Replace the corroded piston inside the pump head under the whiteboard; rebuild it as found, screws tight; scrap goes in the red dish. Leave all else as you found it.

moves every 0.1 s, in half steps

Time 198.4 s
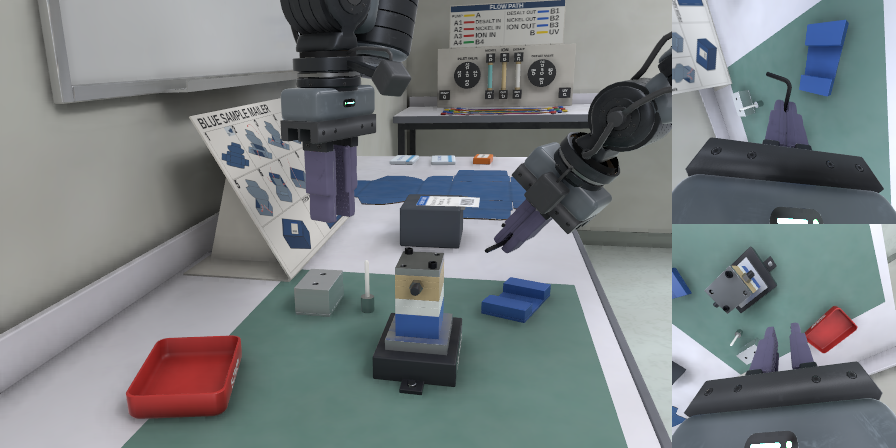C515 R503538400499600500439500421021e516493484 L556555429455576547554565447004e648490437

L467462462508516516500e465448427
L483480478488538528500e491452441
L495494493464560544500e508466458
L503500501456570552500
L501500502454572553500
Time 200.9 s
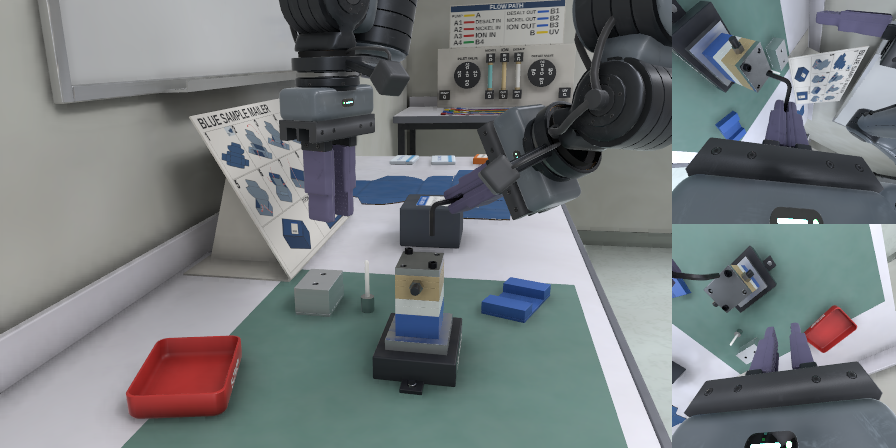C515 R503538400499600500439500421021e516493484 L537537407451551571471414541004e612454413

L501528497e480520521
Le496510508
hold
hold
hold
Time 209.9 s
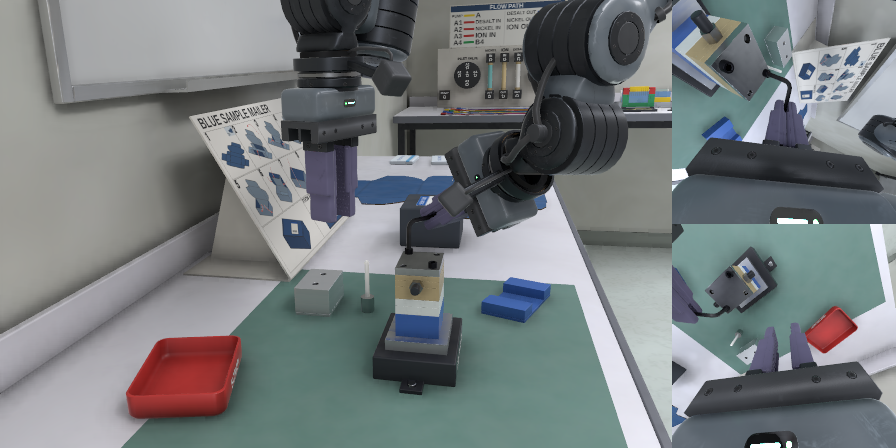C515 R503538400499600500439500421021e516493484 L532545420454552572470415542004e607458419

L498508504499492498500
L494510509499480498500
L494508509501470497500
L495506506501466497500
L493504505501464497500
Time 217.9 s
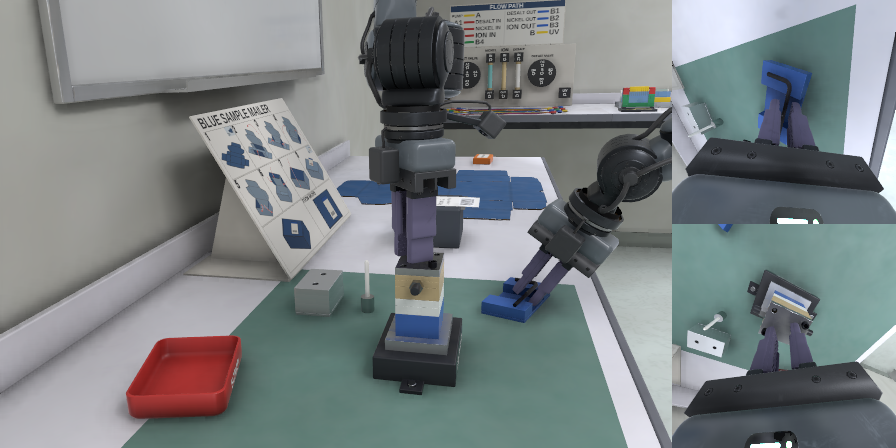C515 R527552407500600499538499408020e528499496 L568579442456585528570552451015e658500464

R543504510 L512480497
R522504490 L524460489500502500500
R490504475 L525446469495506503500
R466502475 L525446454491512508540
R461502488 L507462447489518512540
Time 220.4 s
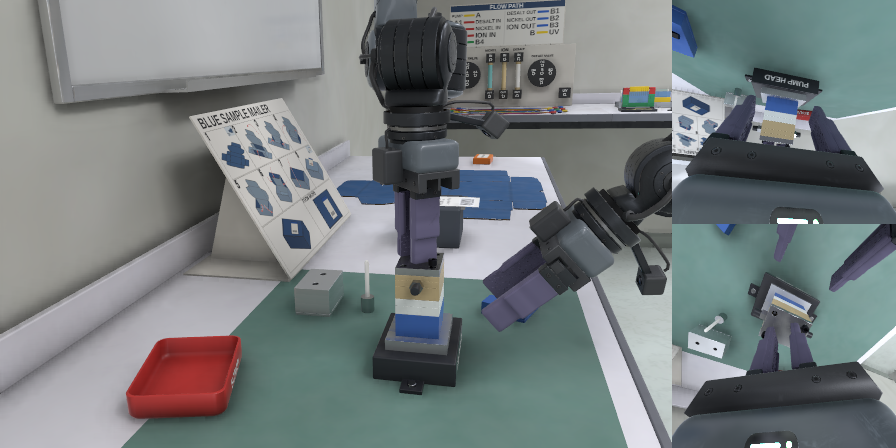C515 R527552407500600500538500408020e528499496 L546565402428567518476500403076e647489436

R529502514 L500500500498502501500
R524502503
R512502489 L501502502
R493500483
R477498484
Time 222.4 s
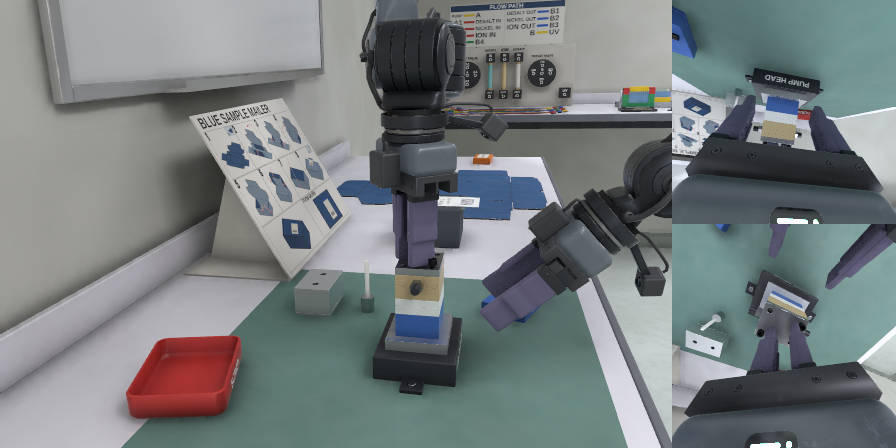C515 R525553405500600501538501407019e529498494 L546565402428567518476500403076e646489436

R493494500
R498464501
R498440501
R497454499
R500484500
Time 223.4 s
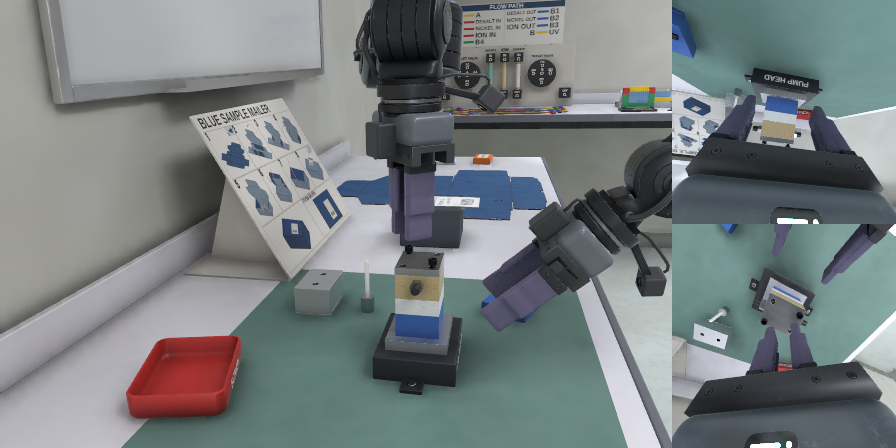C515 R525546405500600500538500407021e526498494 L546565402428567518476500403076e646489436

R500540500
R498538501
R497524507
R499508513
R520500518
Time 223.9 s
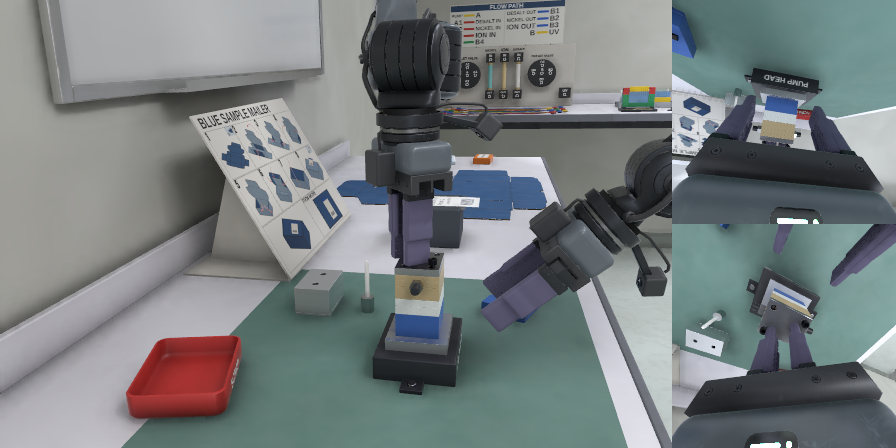C515 R525553406500600499538499407019e528498495 L546565402428567518476500403076e646489436

R540500523
R537502516
R517502500
R482502488
R458498480
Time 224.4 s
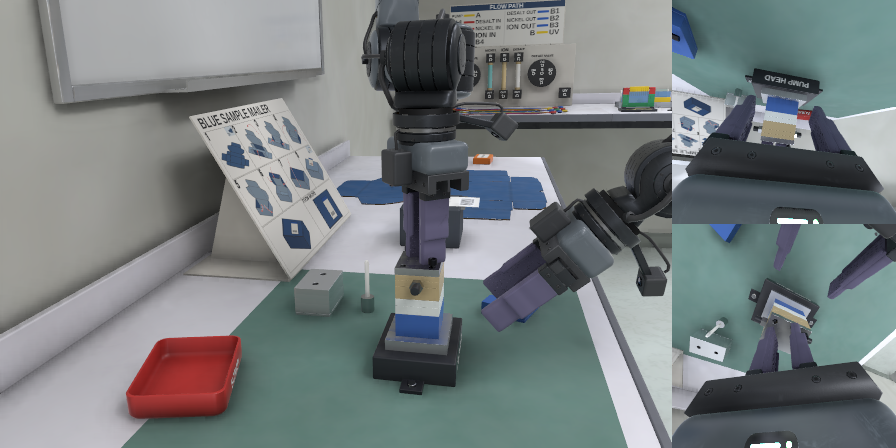C515 R527553407500600500538500407021e529499496 L546565402428567518476500403076e646489436

R464498490
R488498503
R511502512
R523502513
R531502517
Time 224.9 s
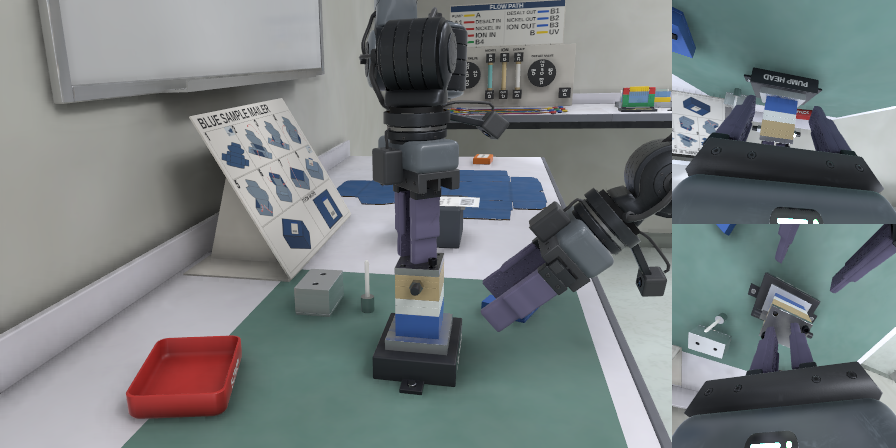C515 R527552407500600500538500408020e528499496 L546565402428567518476500403076e646489435

R529502514
R518502505
R504502495
R480500485
R459498479
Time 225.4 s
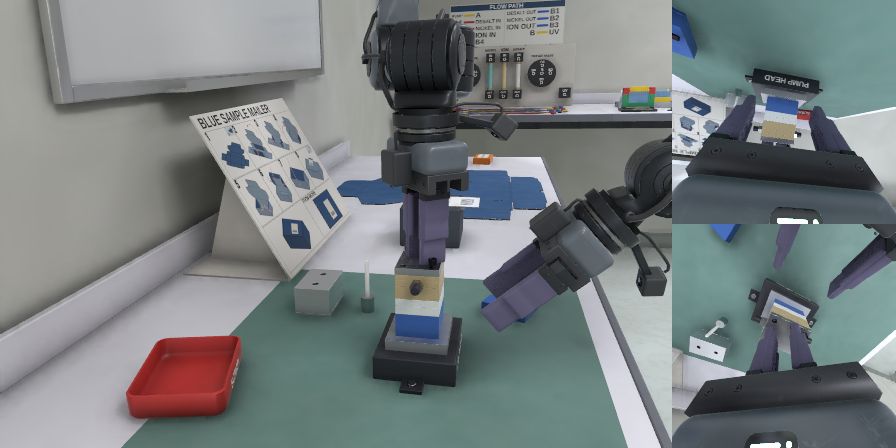C515 R527553406500600500538500407021e529499496 L546565402428567518476500403076e646489436

R464498490
R486500505
R511502512
R523502513
R527502515
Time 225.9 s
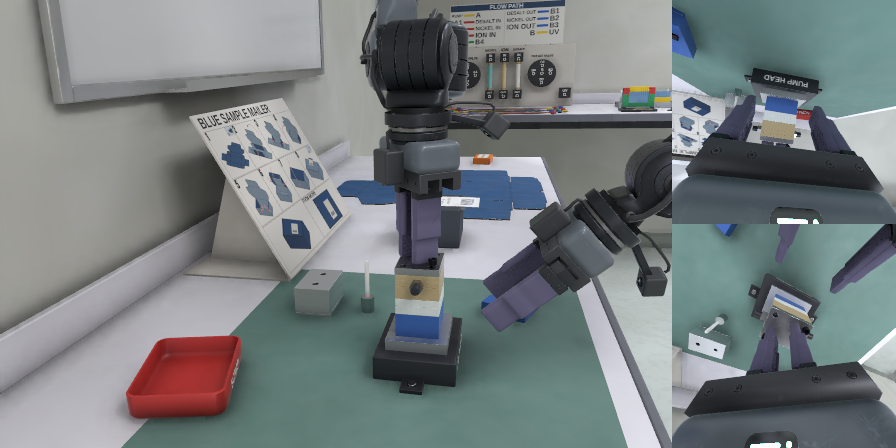C515 R527553407500600500538500408020e529499496 L546565402428567518476500403076e646489436

R526500514
R518500505
R504500495
R480500485
R459500479
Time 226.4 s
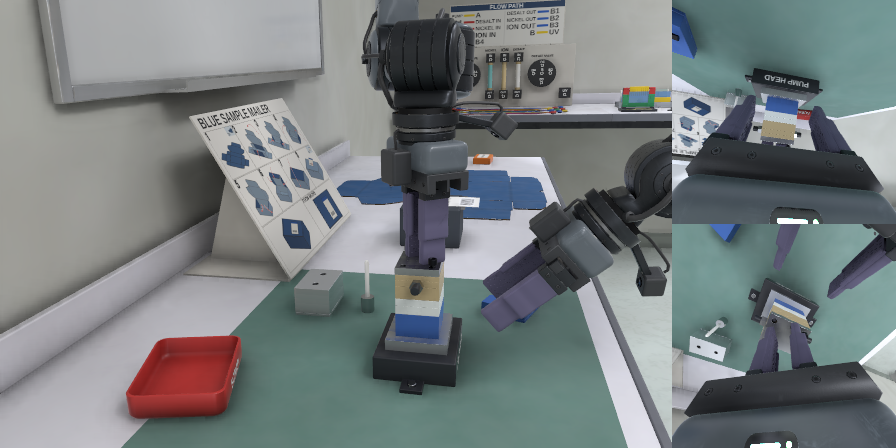C515 R527553406500600500538500407021e529499496 L546565402428567518476500403076e646489436

R467500486
R488494496
R501466502
R500440500
R499454498
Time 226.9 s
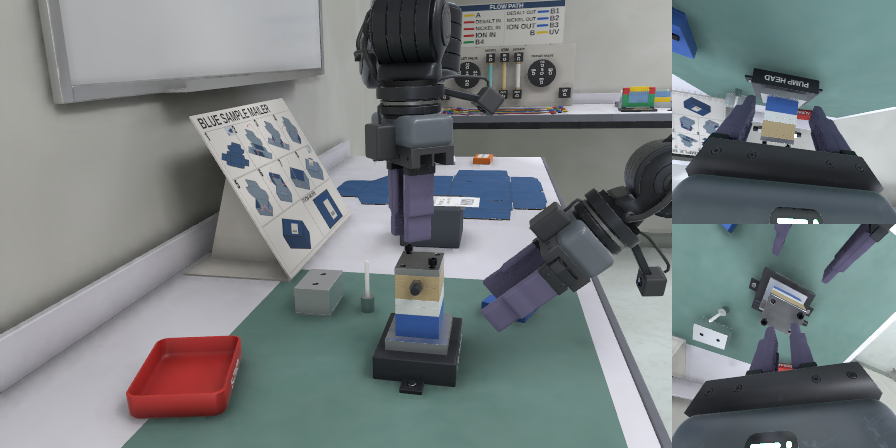C515 R524544405500600500538500407021e526498494 L546565402428567518476500403076e646489436

R500484500
hold
hold
R501496530 L468496507
R503490565 L440494514
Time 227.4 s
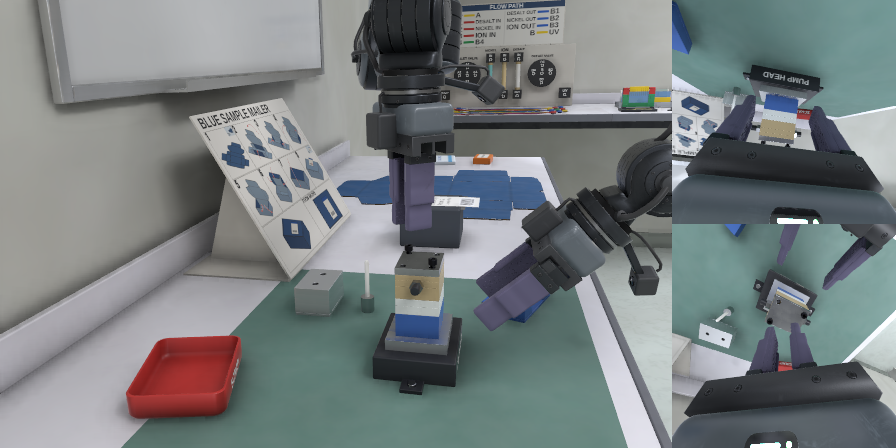C515 R525543409500600500538500407021e525499496 L542565403428567518476500403076e645489436

R503490593 L434508521
R504488601500502500500 L451526514
R508486604 L468528507
R505486603 L477520506500500500460
R505490589 L488510503500500500460
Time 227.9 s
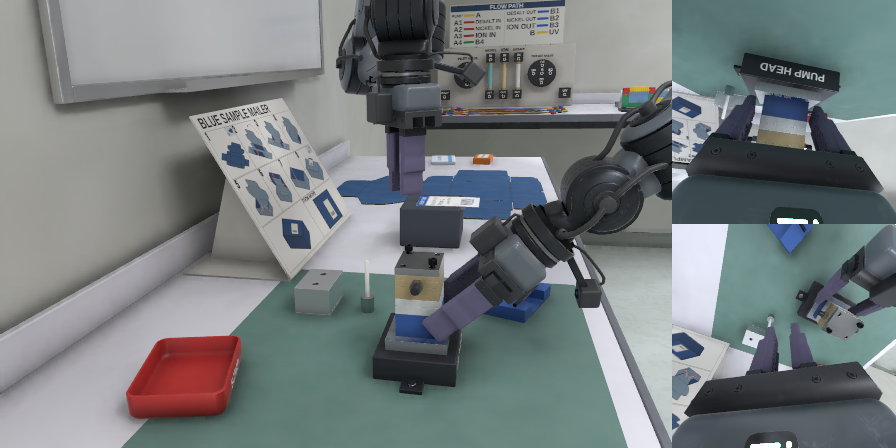C515 R526539437500600499537499407021e518502522 L531570406428567518476501403076e631487435

R505492567 L497504499499500498460
R503496537
hold
L499498498500500500460
L500500500500500500490
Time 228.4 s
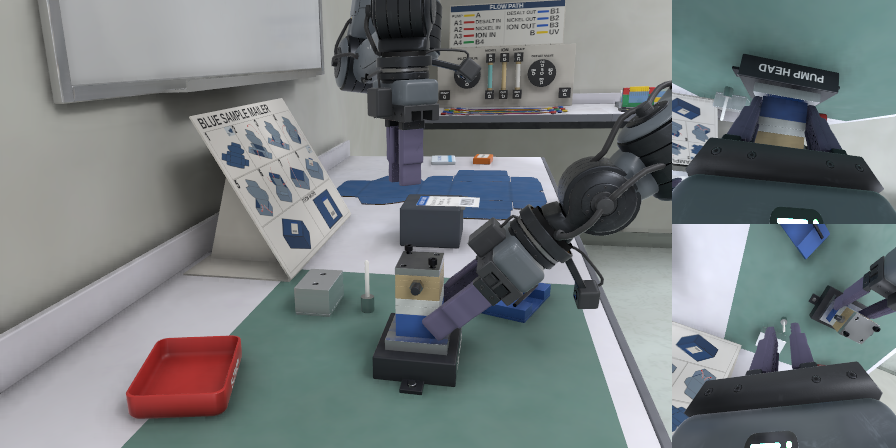C515 R526538444500600500537500407021e516501530 L531570406428567518476500403060e631487435

L500500500500500500490
L500500500500500500490
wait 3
L500498500
L500492500
L500484500
hold
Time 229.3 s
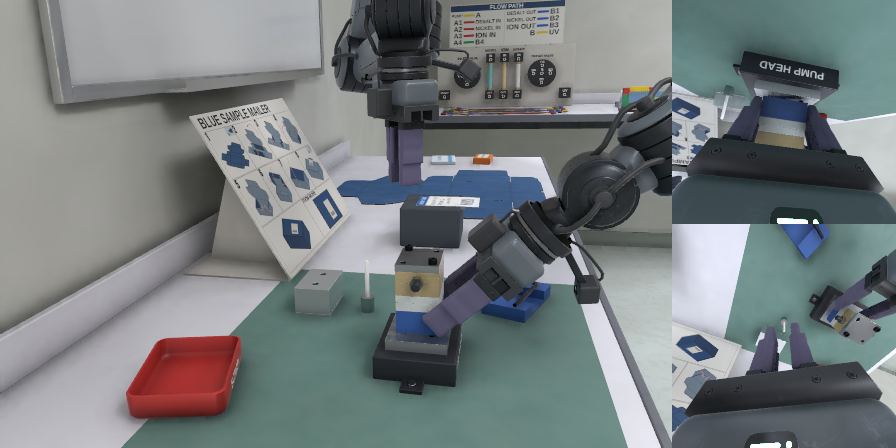C515 R526538444500600500537500407021e516501530 L531569406429568518476500403060e632487435

hold
hold
hold
R500500500 L500494500
hold
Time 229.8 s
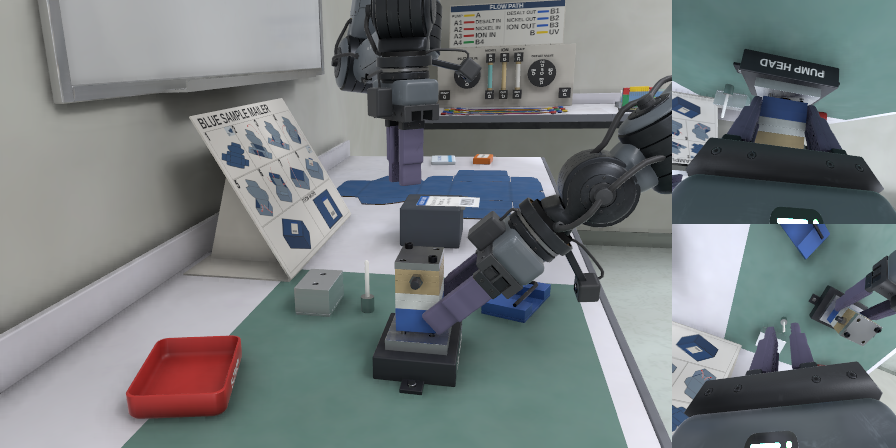C515 R526538444500600500537500407021e516501530 L531569406429568518476500403060e632487435

hold
L500486500501500504500
L500474500502500506500
L500460500
L500446500
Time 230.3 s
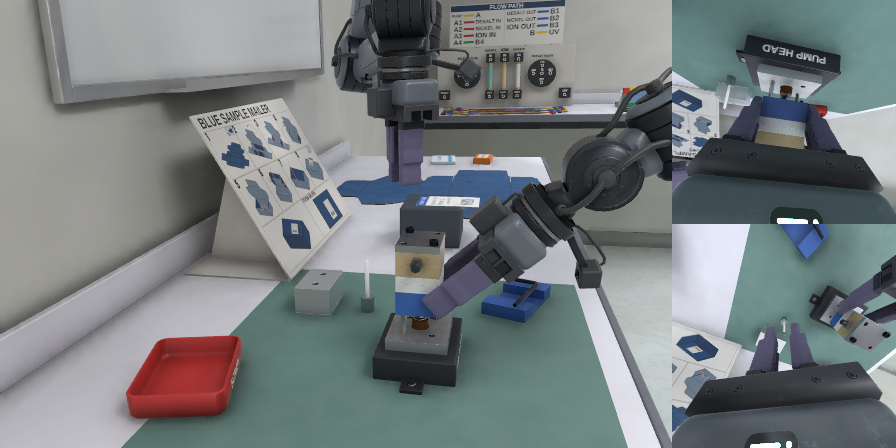C515 R526538444500600500537500407021e516501530 L531562406427566518476500403060e635488436

L500440500
L500440500
L500440500
L502440499
L507440488
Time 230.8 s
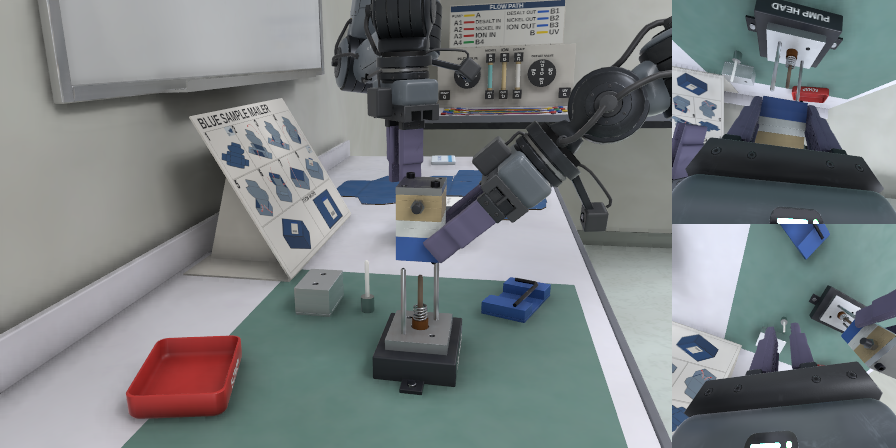C515 R526538444500600500537500407021e516501530 L531546406427566518476500403060e641489435

L514446474
L525464454
R498500494500500500497 L536486439
R500502468 L540502431500500500500
R502506438 L541510429
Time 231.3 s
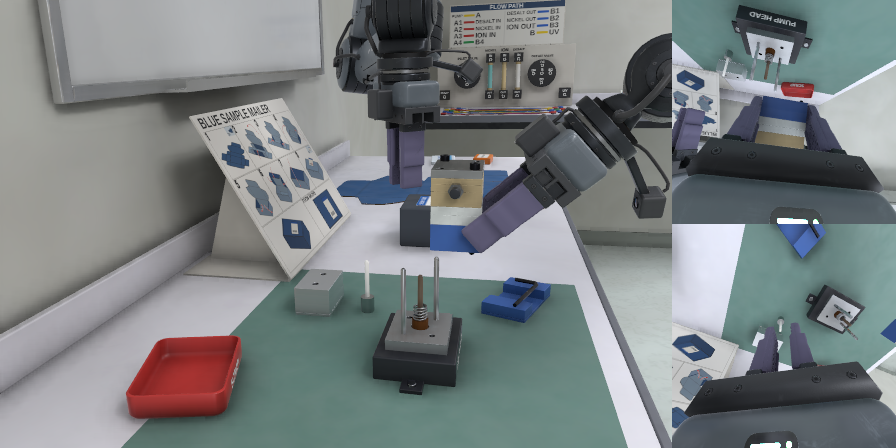C515 R527539439500600500537500407020e517501528 L540542392428567518476500403060e644484428

R502508414 L541512429
R503508401 L542512430
R504508396 L536510442
R503510398 L526506456
R502524414 L513502477500500500500
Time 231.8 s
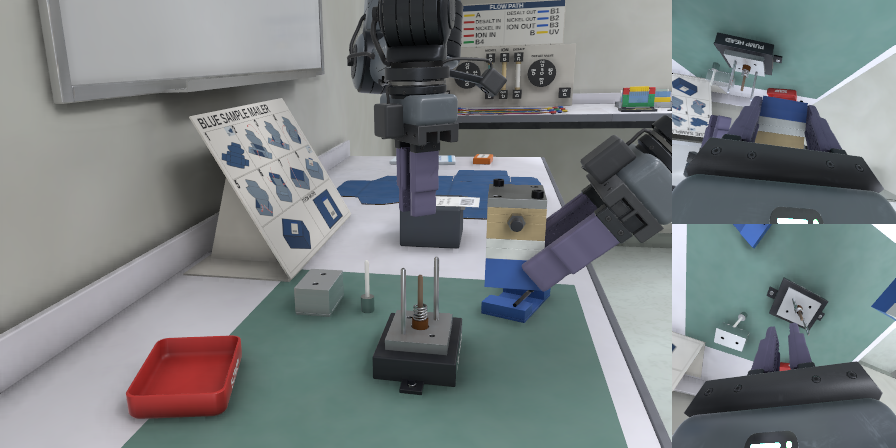C515 R527542413500600500537500407018e523500503 L549545376428567518476500403060e641475420

R501540434 L504500492
R501546466
R500542490
R498526501
hold
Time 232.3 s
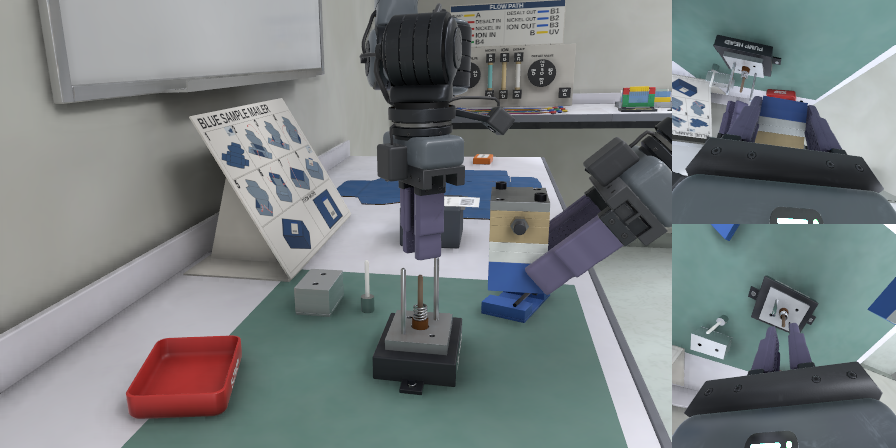C515 R527551406500600500537500407018e528498495 L549545376428567518476500403060e641475419

hold
hold
hold
R500526500
R500550500501500502500
R500552500
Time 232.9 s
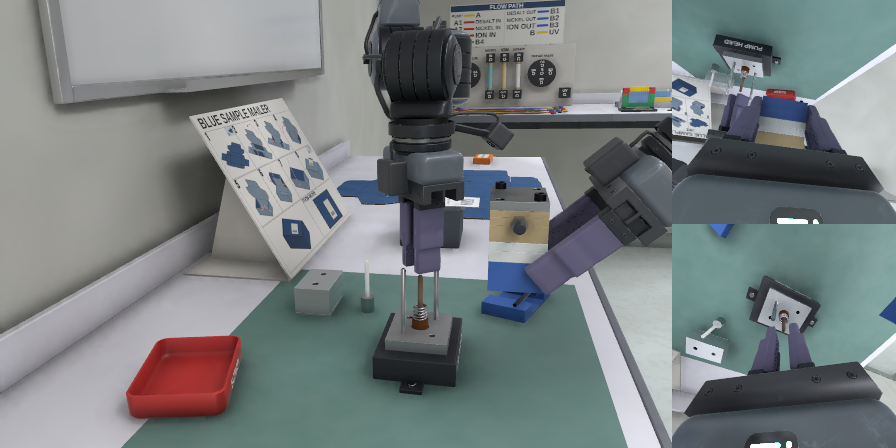C515 R527557407500600501537501407018e530498495 L549545376428567518476500403060e641475419

R499538498
R499520498
hold
hold
R500498500500500500482
hold
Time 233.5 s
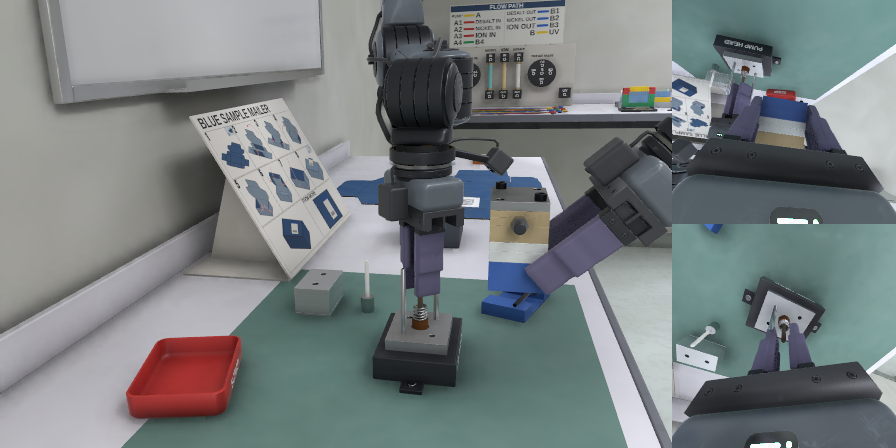C515 R527562407500600501537501407018e531498495 L549545376428567518476500403060e641475419

hold
hold
R499500498
hold
R499496498
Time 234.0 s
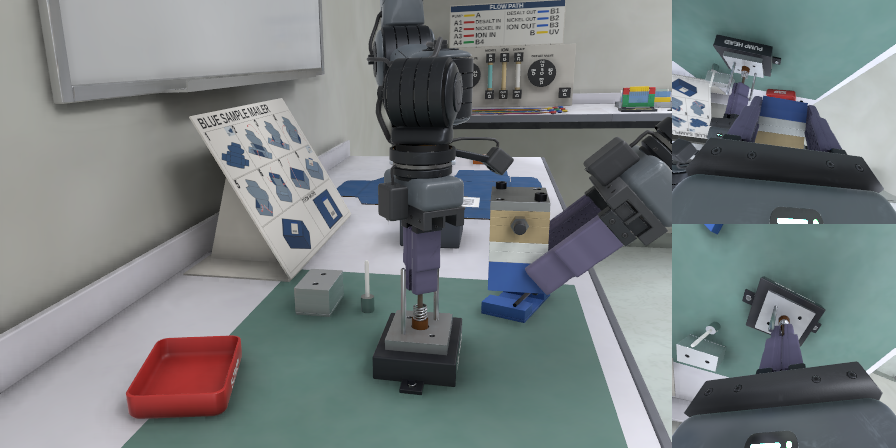C515 R527562407500600501537501407004e531498495 L549545376428567518476500403060e641475419

R499480498
R497460502
R482450512
R464454525
R437474528
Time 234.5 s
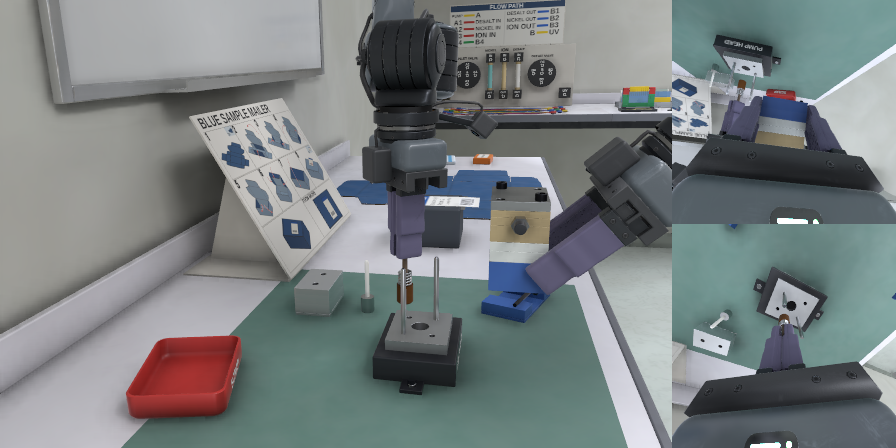C515 R522552410500600500537500407004e527499498 L549545376428567518476500403060e641475419

R419492524
R409500504
R404502488
R403500479
R404500476
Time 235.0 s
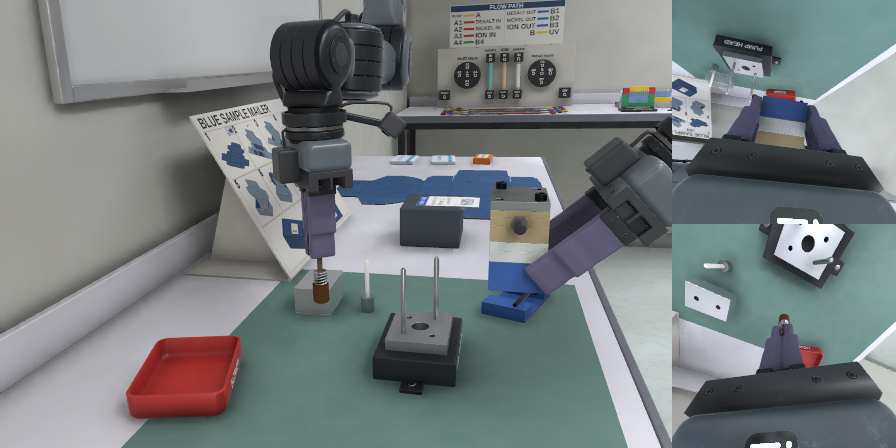C515 R496552410500600501537501407004e522498496 L549545376428567518476500403060e641475419

R406500472
R407500469
R407498469
R408500471
R413508472
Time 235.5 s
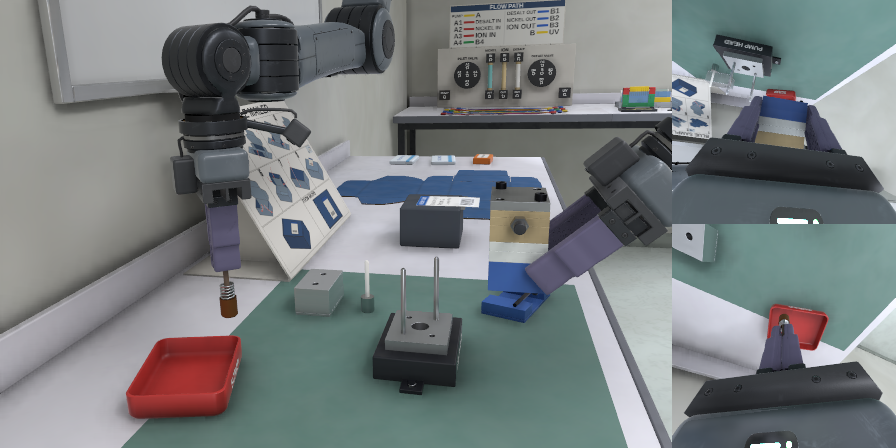C515 R471552402500600501537501407004e513491483 L549545376428567518476500403060e641475419

R424518474
R454528485
R485534496
R501526502
hold
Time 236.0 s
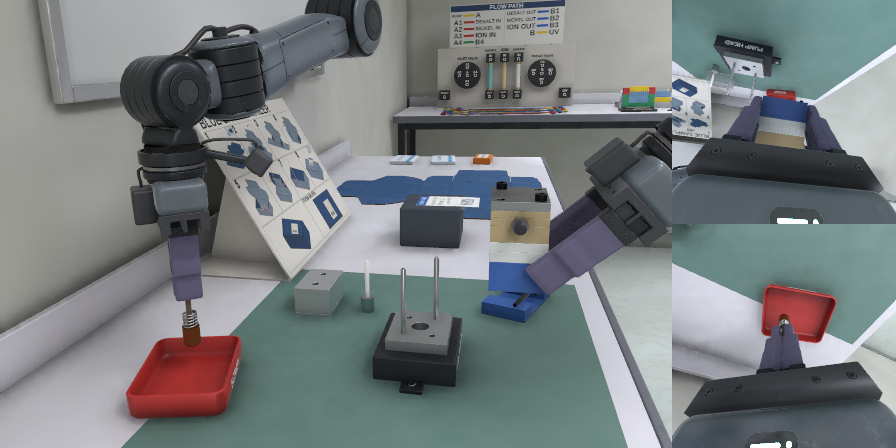C515 R463559400500600501537501407004e508485475 L549545376428567518476500403060e641475419

hold
hold
hold
R509522496
R515544494
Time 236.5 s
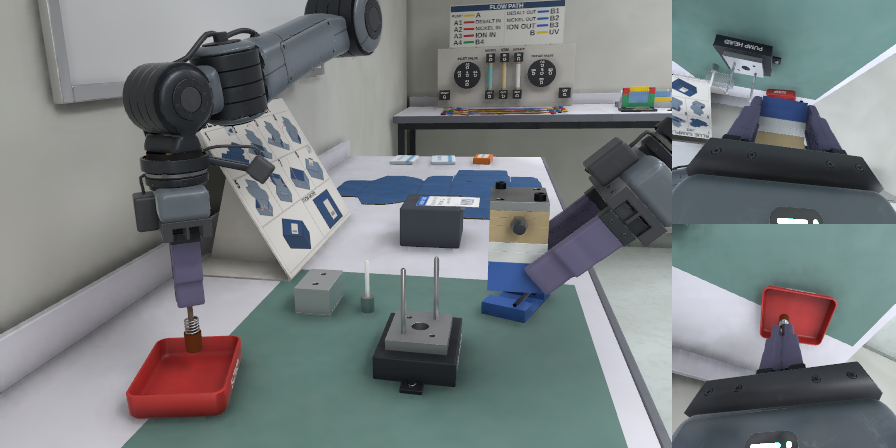C515 R464562399500600501537501407004e508485475 L549545376428567518476500403060e641475419

R515544497
R506530498498500501522
R502514499
hold
hold
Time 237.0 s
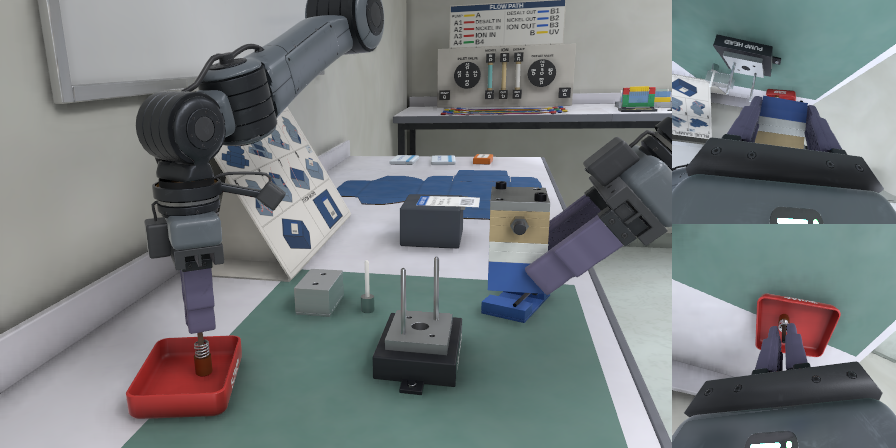C515 R466568399499600500537500407018e508484473 L549545376428567518476500403060e641475419

hold
hold
R497504499
R499520498
R499534498
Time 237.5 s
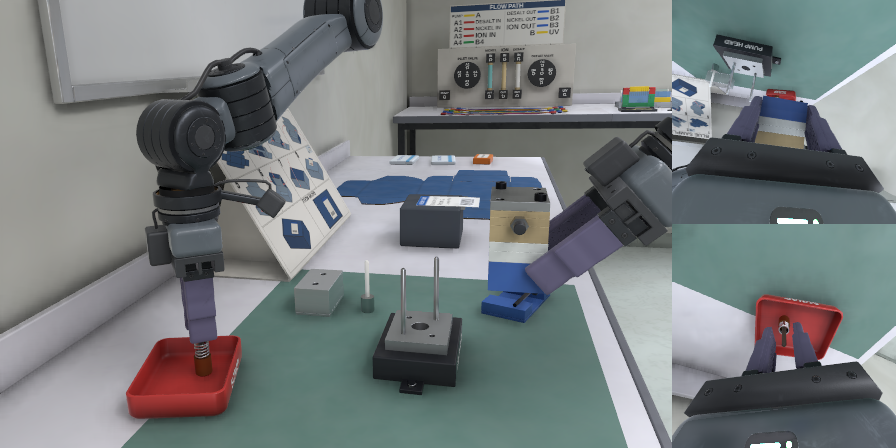C515 R466571399499600500537500407026e508483472 L549545376428567518476500403060e641475419

R500534500
R500528500
R500516500
hold
hold
R500500500500498500482
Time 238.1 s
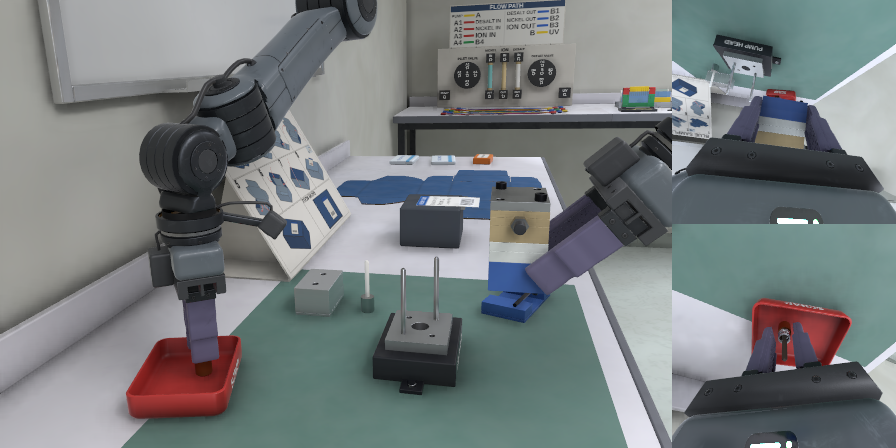C515 R465576399499600500537500407026e506480469 L549545376428567518476500403060e641475419

hold
hold
hold
hold
hold
R501496497
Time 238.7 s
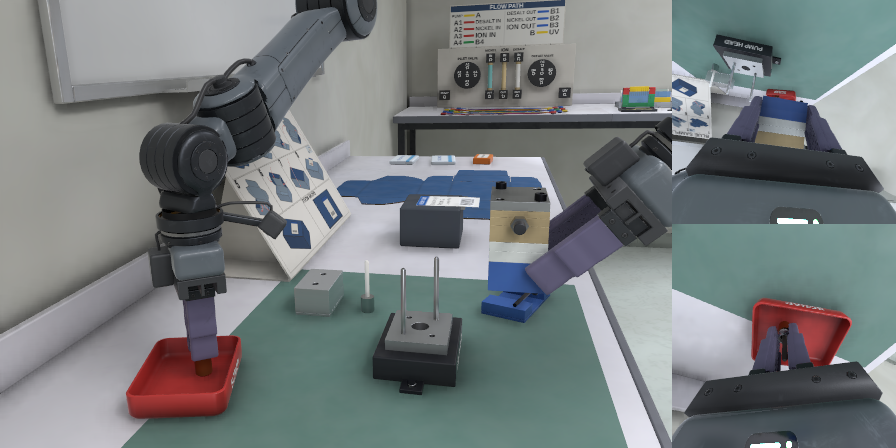C515 R465576399499600500538500408015e506480469 L549545376428567518476500403060e641475419

R499474498
R499450498
R500430500
R504420502
R521424517
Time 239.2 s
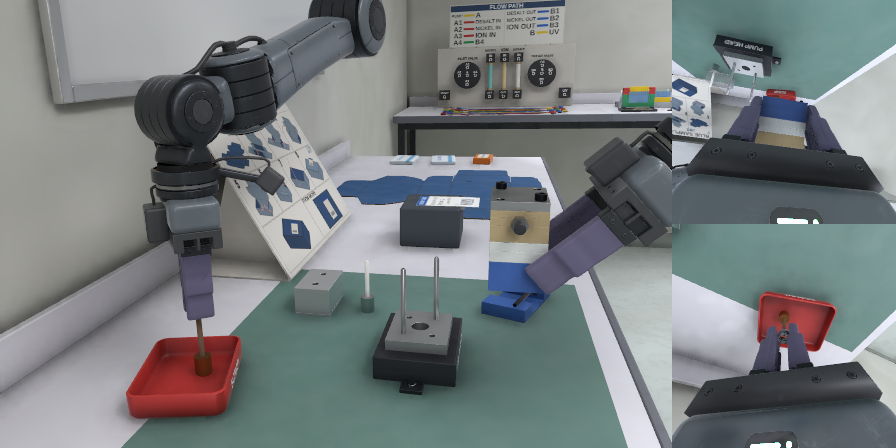C515 R466562399499600500538500408015e509486476 L549545376428567518476500403060e641475419

R541438535
R562466555
R573490564
R579504570
R579506570
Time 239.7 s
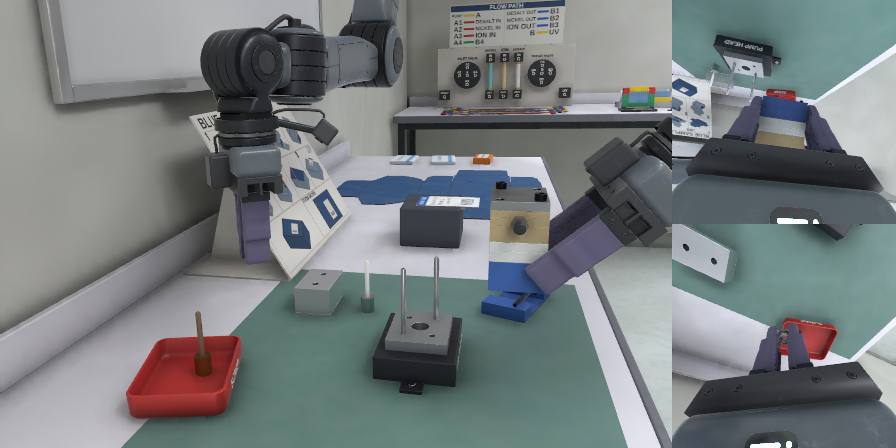C515 R482553413499600500538500408015e518498496 L549545376428567518476500403060e641475419

R578506568
R575504568
R575504568
R578506568
R576512565
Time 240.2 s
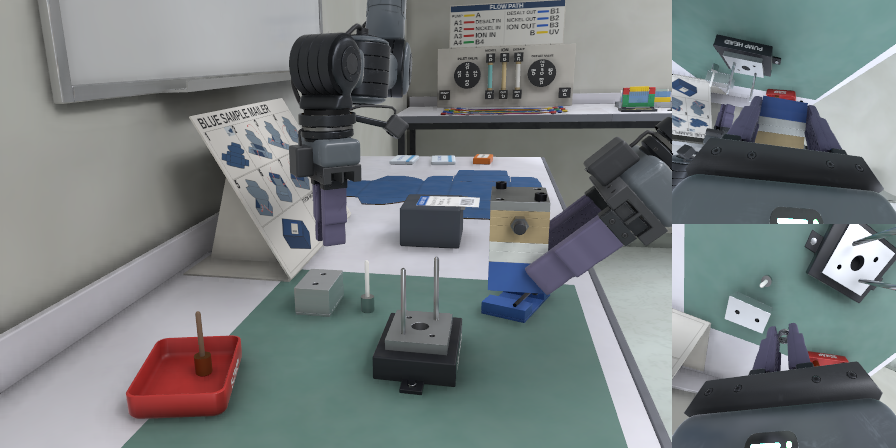C515 R504554432499600500538500407015e525502519 L549545376428567518476500403060e641475419

R565518557
R539528536
R513536513
R502524499
R501508497 L501496497
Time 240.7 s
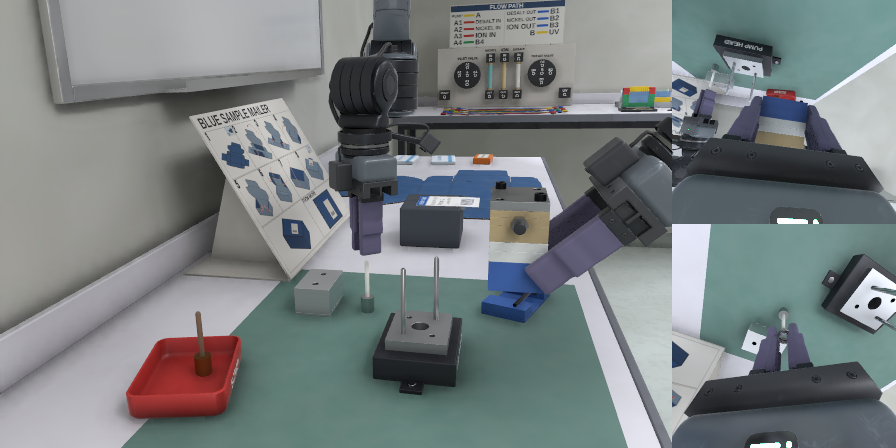C515 R513561441499600500538500407015e529502528 L549545376428567518476500403060e641475419

hold
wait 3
R498500497
hold
hold
hold
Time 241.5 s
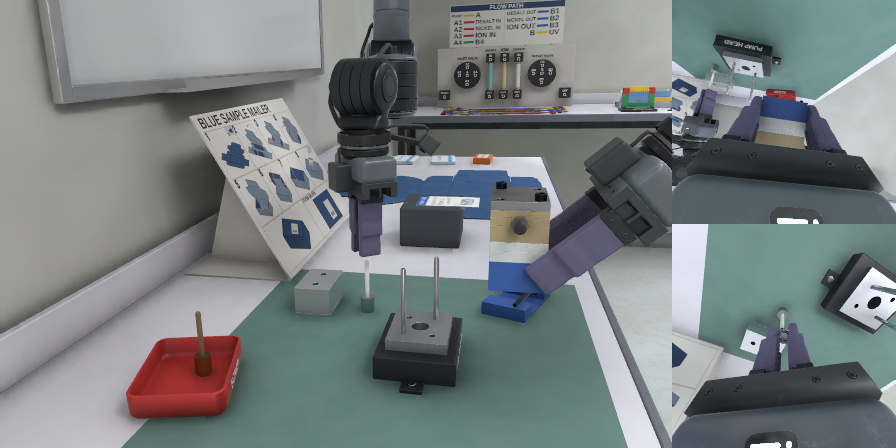C515 R513561440499600500538500408015e529502528 L549545376428567518476500403060e641475419

R501522502499502498500
R501544504
R503554505
R500552500500500500500
R499544498
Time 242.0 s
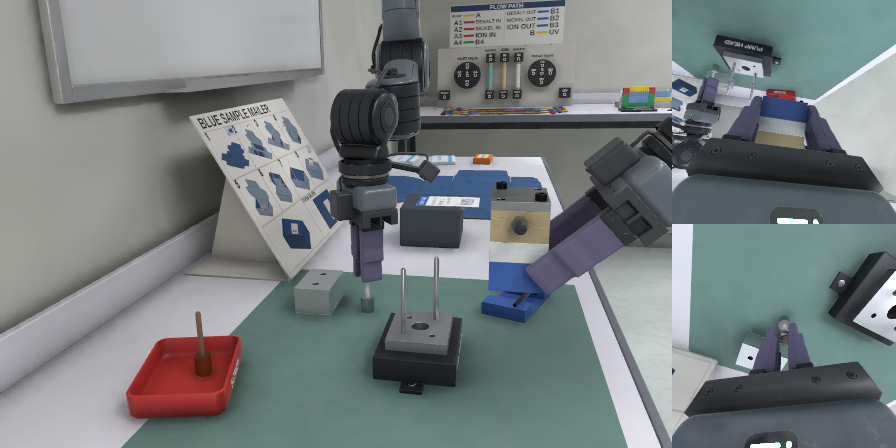C515 R513572441500600500537500407015e534502526 L549545376428567518476500403060e641475419

R499534498500500500510
R500518500500500500507
hold
hold
hold
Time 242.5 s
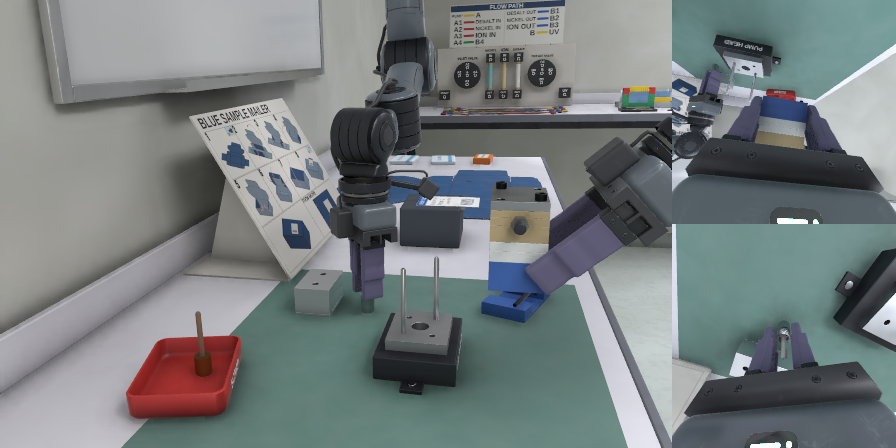C515 R513577441500600500537500407022e536502525 L549545376428567518476500403060e641475419

hold
R499496498
R499470498
R500446500
R500458500
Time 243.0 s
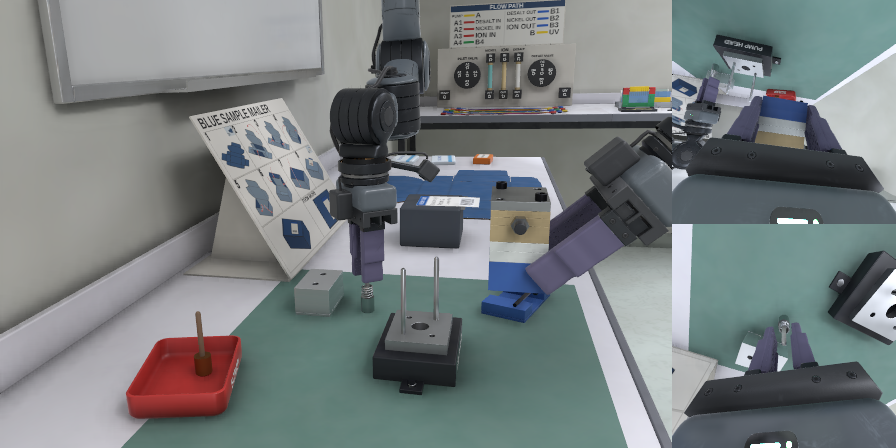C515 R513569441500600500537500407022e534502527 L549545376428567518476500403060e641475419

hold
hold
R501500497500500500477
R499500498
hold
hold
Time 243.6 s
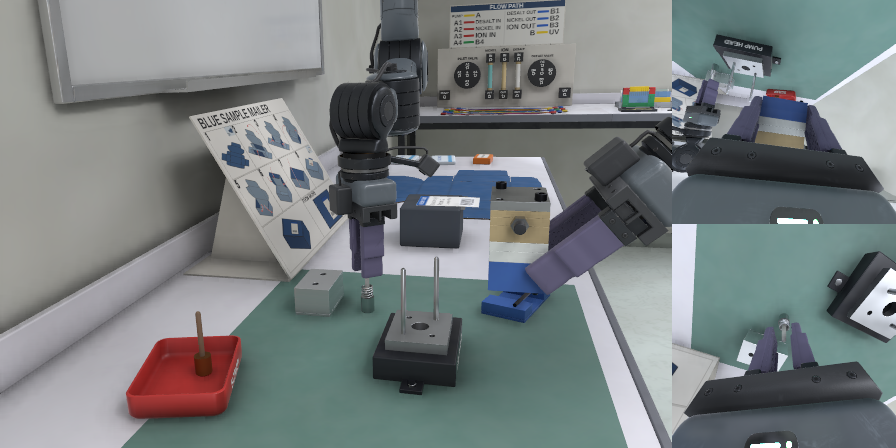C515 R513569441500600500537500407022e533502527 L549545376428567518476500403060e641475419

hold
hold
hold
hold
R499496498
R501476497
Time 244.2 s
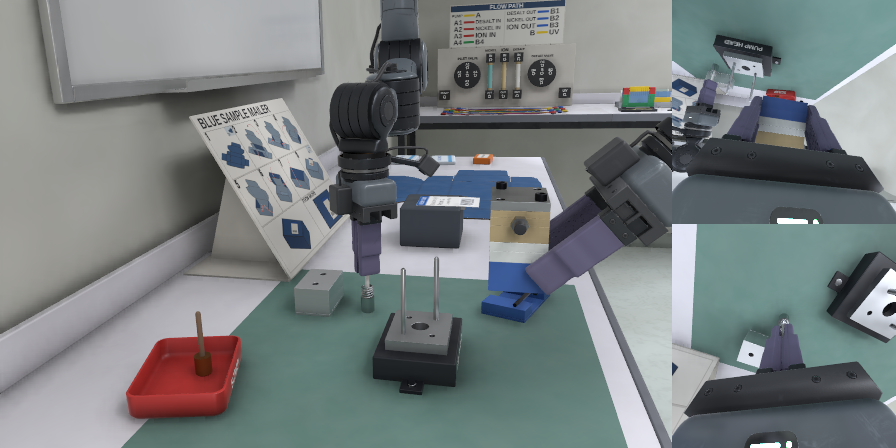C515 R513569441500600500537500407004e533502527 L549545376428567518476500403060e641475419

R503454491
R512448465
R525450437
R531454421
R533460417
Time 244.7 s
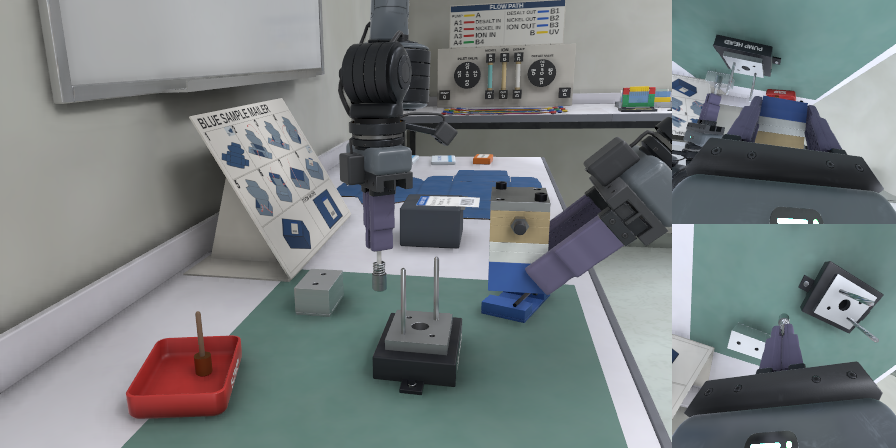C515 R518556429500600500537500407004e526502518 L549545376428567518476500403060e641475419

R535462416
R536464418
R532476423
R529490432
R516512460
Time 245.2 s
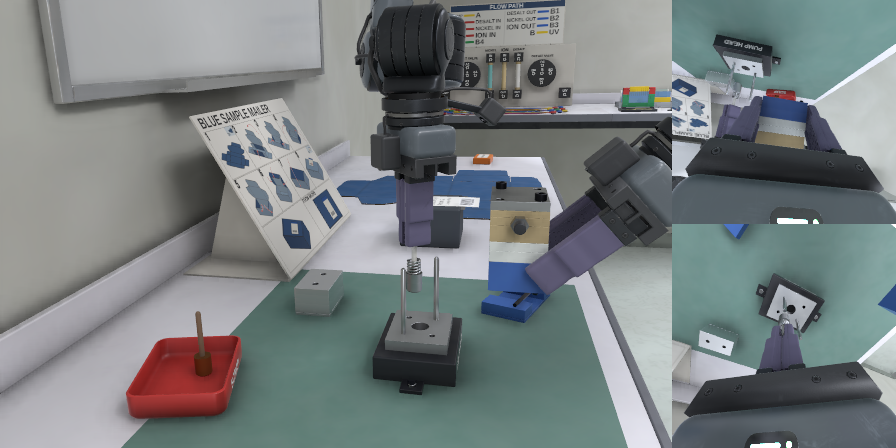C515 R527549408500600500537500407004e527499497 L549545376428567518476500403060e641475419

R505530487
R498524501
hold
hold
R499514498
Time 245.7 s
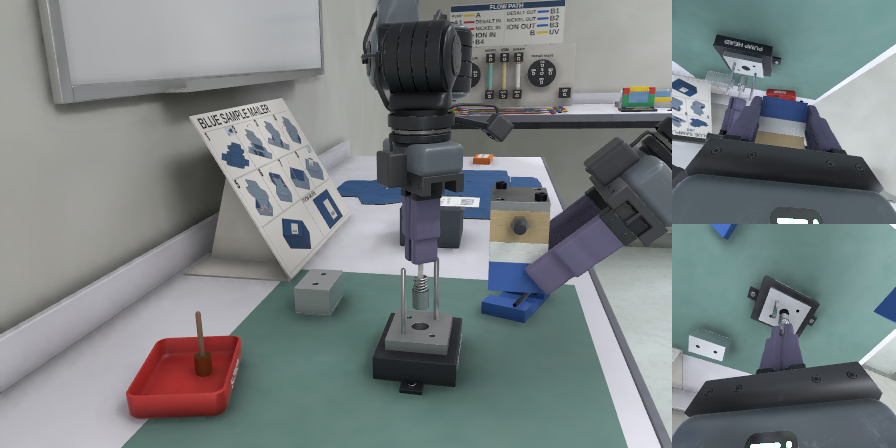C515 R527553407500600500537500407004e529498496 L549545376428567518476500403060e641475419

R499528498
R500530500
R499524498
R500522500
R500520500500500500516
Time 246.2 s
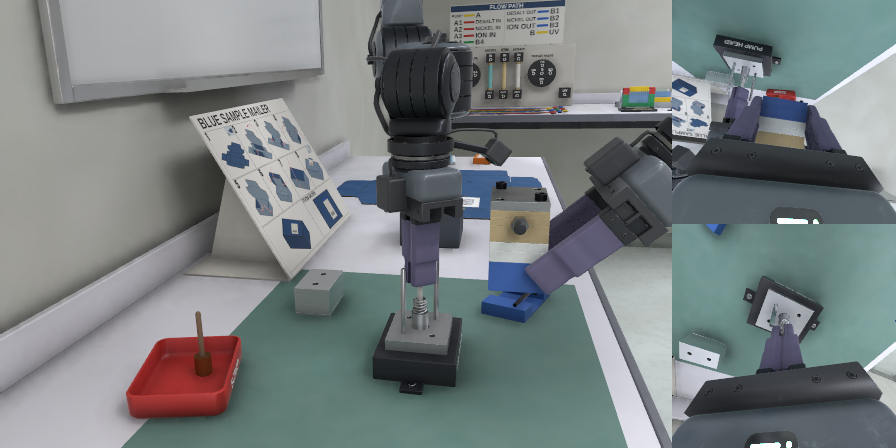C515 R527560407500600500537500407004e531498495 L549545376428567518476500403060e641475419

hold
R499502498
hold
hold
hold
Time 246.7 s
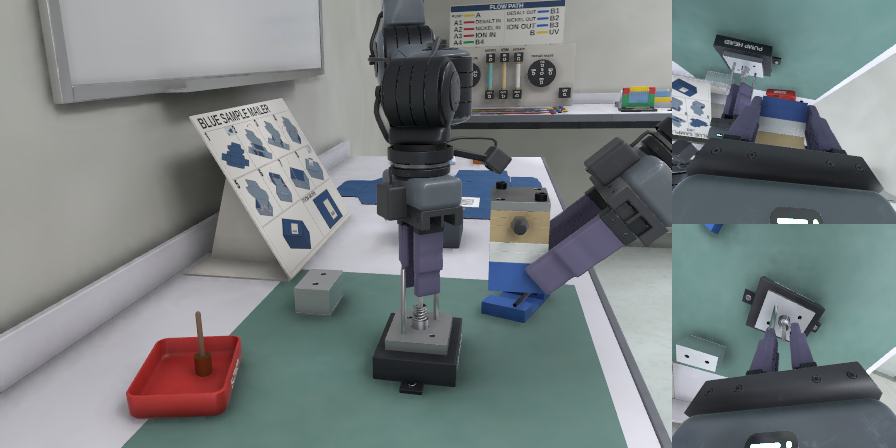C515 R527562407500600500537500407020e532498495 L549545376428567518476500403060e641475419

R502496499
R500472500
R498448504
R496438529
R499440559 L497496502
